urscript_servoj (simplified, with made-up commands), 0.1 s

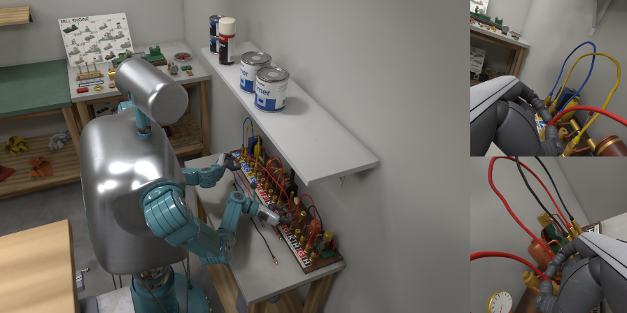R joints 32 -2 -61 67 126 89 1, 559 -83 58, 96 5 -27, 4 -100 -5, 0, tips 18 37 106, 20 56 108, 6 45 63. L joints 4 11 -39 115 118 88 -34, 461 205 116, 91 0 -42, 0 -100 0, 0, tips 18 -35 106, 19 -55 108, 7 -45 63. Torso joints 316. Base. Camera -22 -838 1131, 31 70 -65, 92 -38 3
right: servoj([0.5566, -0.0282, -1.0696, 1.1713, 2.1930, 1.5556, 0.0162])
right: rq_move(255)
right: set_thumb([0.018, 0.037, 0.106])
right: set_index([0.020, 0.056, 0.108])
right: set_middle([0.006, 0.045, 0.063])
left: servoj([0.0741, 0.2005, -0.6865, 2.0158, 2.0679, 1.5383, -0.5863])
left: rq_move(254)
left: set_thumb([0.018, -0.035, 0.106])
left: set_index([0.019, -0.055, 0.108])
left: set_middle([0.007, -0.045, 0.063])
set_torso([0.316])
set_base([0.000, 0.000, 0.0000])

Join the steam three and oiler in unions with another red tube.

right: servoj([0.5552, -0.0246, -1.0695, 1.1818, 2.1902, 1.5561, 0.0131])
right: set_thumb([0.019, 0.043, 0.103])
right: set_index([0.020, 0.049, 0.104])
left: servoj([0.0734, 0.2006, -0.6870, 2.0164, 2.0673, 1.5384, -0.5855])
left: rq_move(255)
left: set_thumb([0.019, -0.038, 0.105])
left: set_index([0.020, -0.051, 0.106])
set_base([0.000, 0.000, -0.0003])
